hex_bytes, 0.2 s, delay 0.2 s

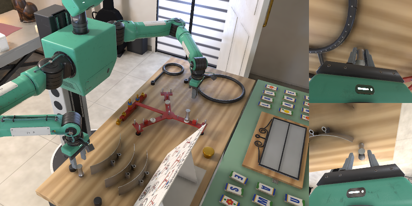R -284 918 763, 0 100 0, -48 0 -88, 44. L 263 974 1319, 0 100 0, -47 0 -88, 24. Base. Camera 1006, 2 62 78, 100 -3 0

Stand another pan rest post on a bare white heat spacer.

80080080080080080099377F88D6C97F17FD3D0FFF800800800
